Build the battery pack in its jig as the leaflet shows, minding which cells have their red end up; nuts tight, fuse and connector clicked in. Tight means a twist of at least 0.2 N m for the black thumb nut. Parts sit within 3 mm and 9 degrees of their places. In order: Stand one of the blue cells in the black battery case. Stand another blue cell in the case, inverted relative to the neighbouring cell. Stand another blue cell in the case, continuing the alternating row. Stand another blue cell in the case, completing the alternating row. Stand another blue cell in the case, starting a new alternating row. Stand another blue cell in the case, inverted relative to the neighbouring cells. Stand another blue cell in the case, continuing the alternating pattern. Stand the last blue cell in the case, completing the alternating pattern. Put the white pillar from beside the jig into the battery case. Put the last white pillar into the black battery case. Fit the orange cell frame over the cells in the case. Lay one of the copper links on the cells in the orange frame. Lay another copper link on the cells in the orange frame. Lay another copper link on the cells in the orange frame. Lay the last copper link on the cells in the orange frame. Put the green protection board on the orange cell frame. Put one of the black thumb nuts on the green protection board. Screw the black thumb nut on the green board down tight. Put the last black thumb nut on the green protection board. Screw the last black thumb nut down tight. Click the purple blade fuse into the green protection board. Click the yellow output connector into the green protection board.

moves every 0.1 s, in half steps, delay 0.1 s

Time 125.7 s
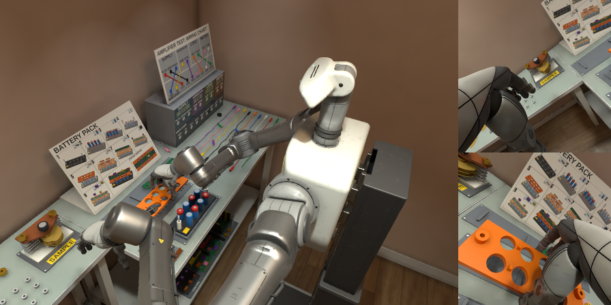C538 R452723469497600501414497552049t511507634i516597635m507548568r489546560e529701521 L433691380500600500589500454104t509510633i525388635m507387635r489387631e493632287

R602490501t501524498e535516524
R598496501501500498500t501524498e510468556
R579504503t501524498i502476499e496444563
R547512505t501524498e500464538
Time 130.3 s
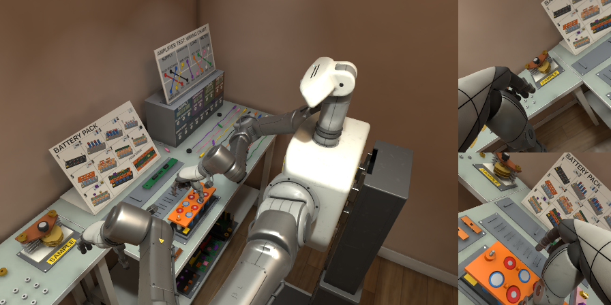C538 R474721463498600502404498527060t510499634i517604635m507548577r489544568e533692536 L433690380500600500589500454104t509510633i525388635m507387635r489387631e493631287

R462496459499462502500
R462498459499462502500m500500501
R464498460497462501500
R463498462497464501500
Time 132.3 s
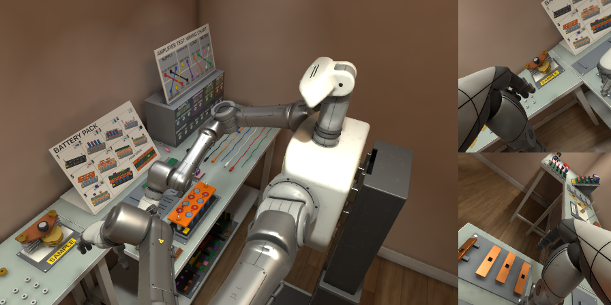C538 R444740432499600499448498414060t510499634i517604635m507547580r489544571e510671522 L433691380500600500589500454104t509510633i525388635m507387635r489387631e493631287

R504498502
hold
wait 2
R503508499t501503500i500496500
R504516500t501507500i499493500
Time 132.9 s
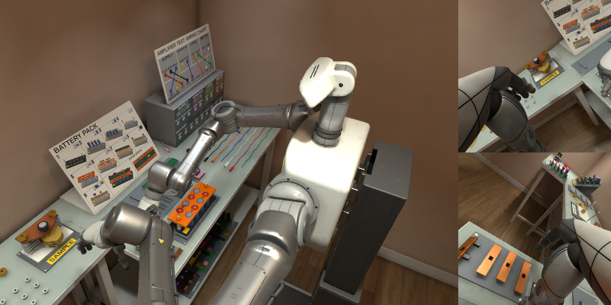C538 R444740432499600498448498414060t510499634i517604635m507547580r489544571e510671522 L433690380500600500589500454104t509510633i525388635m507387635r489387631e493631287

R504516502t501505500i500495500
R502510501t501505500i500495500
R502512501t501505500i500495500
R502516501t500504500
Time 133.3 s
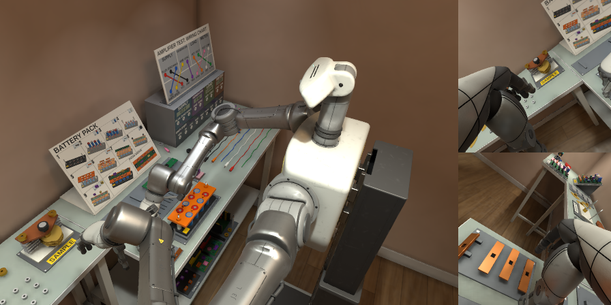C538 R444744432499600498448498414050t511505634i516597635m507547580r489544571e510673522 L433690380500600500589500454104t509510633i525388635m507387635r489387631e493631287

R502516501t500501500i500499500
R502514501t500502500i500498500
R504508502t500501500i500499500
R504502500
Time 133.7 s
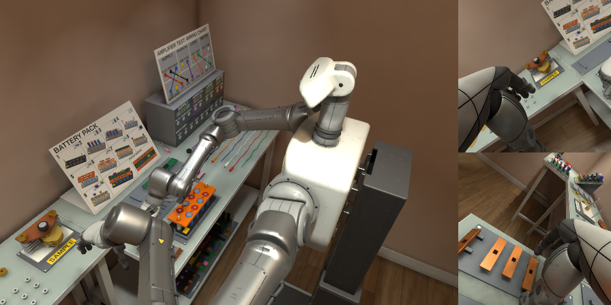C538 R444747432499600498448498414045t512509634i516593635m507547580r489544571e511675521 L433690380500600500589500454104t509510633i525388635m507387635r489387631e493631287

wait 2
R502498501
hold
Rt500502500i500497500
Rt501503500i500495500
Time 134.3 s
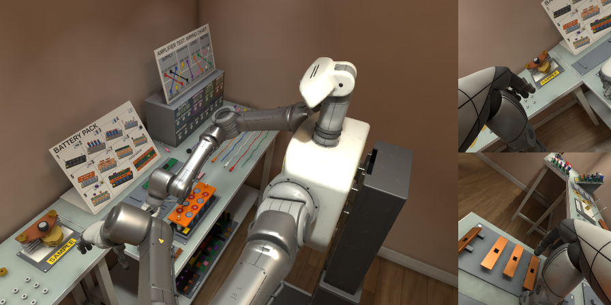C538 R444748432499600498448498414044t512510634i516592635m507547580r489544571e511676520 L433690380500600500589500454104t509510633i525388635m507387635r489387631e493631287

Ri500495500
Rt501503500i500495500
Ri500495500
Rt501503500i500495500
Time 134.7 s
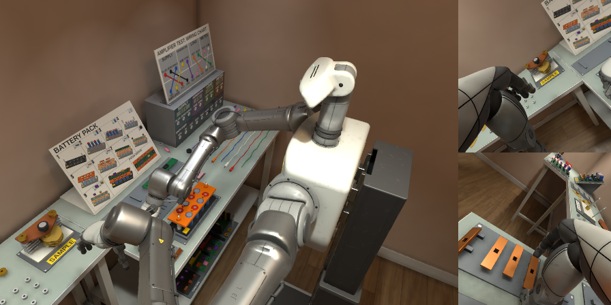C538 R444748432499600498448498414037t512513634i516586635m507547580r489544571e511676520 L433690380500600500589500454104t509510633i525388635m507387635r489387631e493631287

Rt500501500i500498500
Rt500505500i501495499m500500498r500500498
R504490502t500506500i501494499m500500496r500500497
R502474501t500508499i500493499r500500497
R504448502t500508500m500500497r500500497
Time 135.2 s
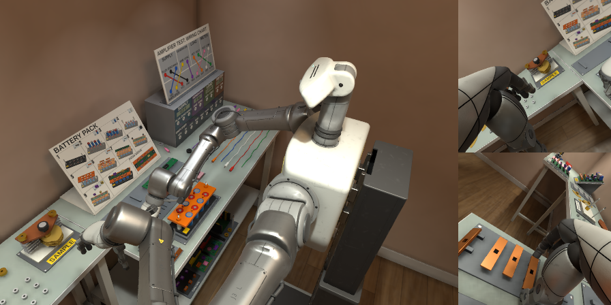C538 R444747432499600498448498414036t512513634i517583635m507547577r489544569e511675521 L433690380500600500589500454104t509510633i525388635m507387635r489387631e493631287

R508416506t500507500m500500497r500500497
R518400518t500507500m500500497r500500497
R532400531t500507500m500500497r500500497
R547424550t500507499i501494500m500500497r500501497e524446561
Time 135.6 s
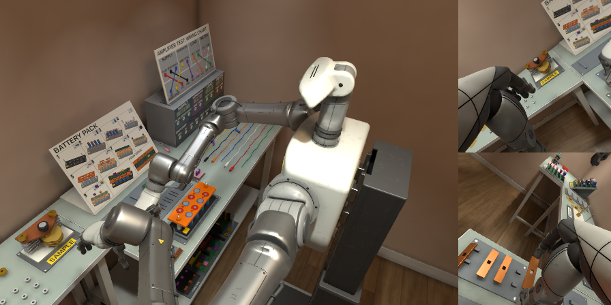C538 R446730434498600498448498415036t512513634i516583635m507547573r489544565e510667526 L433691380500600500589500454104t509510633i525388635m507387635r489387631e493631287

R561454567e544460575
R572482580
R577494584
R574508581t500506500m500501499r500501499
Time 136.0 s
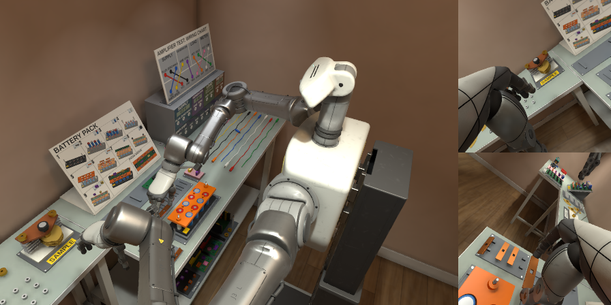C538 R456721446498600498448498415036t513514634i516584636m507547571r489545562e519659541 L433690380500600500589500454104t509510633i525388635m507387635r489387631e493631287

R570524576
R554534558t500506500
R530532530t500507499
R511522510t500507499
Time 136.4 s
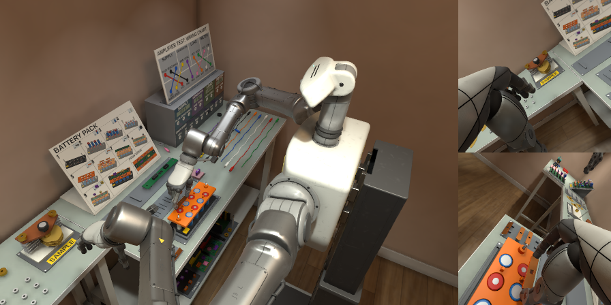C538 R471726462498600498448498415036t512514634i516584636m507548570r489546562e535660554 L433690380500600500589500454104t509510633i525388635m507387635r489387631e493632287

R504508502501500498500
Rt500507500
Rt500507500
Rt500507500
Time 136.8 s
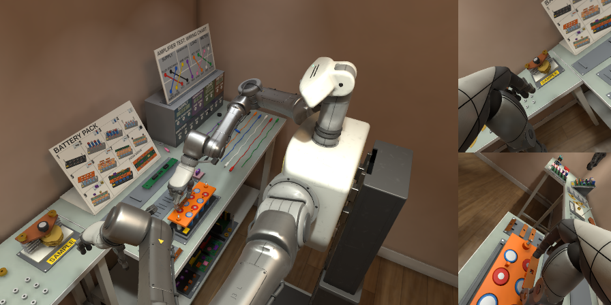C538 R471728463499600498448498415036t513514634i516584636m507548570r489546562e536662555 L433691380500600500589500454104t509510633i525388635m507387635r489387631e493632287

R500502500496500494500t500507499
R496508500490500484500t500507499
R496510500488500483500t500507499
R499510502t500506500
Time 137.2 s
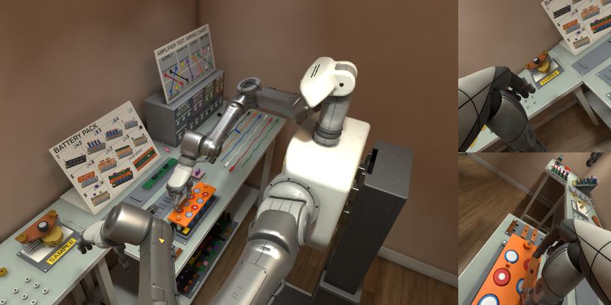C538 R471729463507600494448498415036t513514634i516584636m507548570r489546562e534660554 L433690380500600500589500454104t509510633i525388635m507387635r489387631e493631287

R502510501t500506500
R504506500t500507500
R504504500
Rt500507499
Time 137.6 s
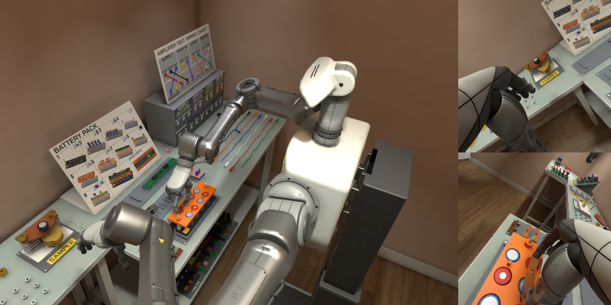C538 R471731463509599492448498415036t513514634i516584636m507548570r489546562e534661553 L433690380500600500589500454104t509510633i525388635m507387635r489387631e493631287

R502500501t500507499
Rt500506499
Rt500507500
Rt500503500i500497500
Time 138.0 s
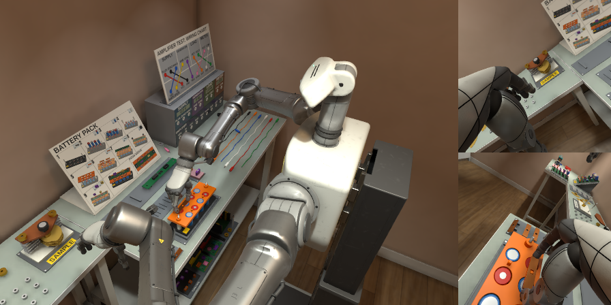C538 R471731462509599493448498415036t513514634i516584636m507548570r489546562e534661553 L433690380500600500589500454104t509510633i525388635m507387635r489387631e493631287

R502498501t500501500i500501500
R502496501t500499500
hold
R504488500t500499500i500501500
